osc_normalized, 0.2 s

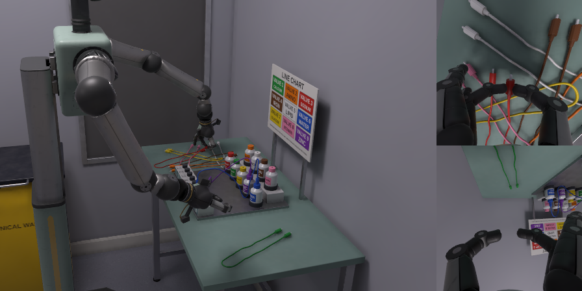R 422 -505 228, 86 20 -47, -23 97 -1, 24, tips 0 -22 129, 23 99 132, 0 20 131, -23 102 129. L 647 365 37, 15 18 -97, 35 -93 -12, 7, tips 0 14 128, 23 -77 145, 0 -11 130, -23 -77 145. Base. Camera -59 -1771 993, 31 87 -39, 95 -32 3

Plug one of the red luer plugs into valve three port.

[0.000, 0.000, 0.000, 0.000, 0.000, 0.000, 0.62, 0.000, 0.000, 0.000, 0.000, 0.000, 0.000, 0.000, 0.000, 0.000, 0.000, 0.000, 0.000, -0.099, 0.045, 0.032, -0.010, 0.008, 0.070, 1.00, 0.000, 0.000, 0.000, 0.000, 0.000, 0.000, 0.000, 0.000, 0.000, 0.000, 0.000, 0.000, 0.000, 0.000, 0.000]
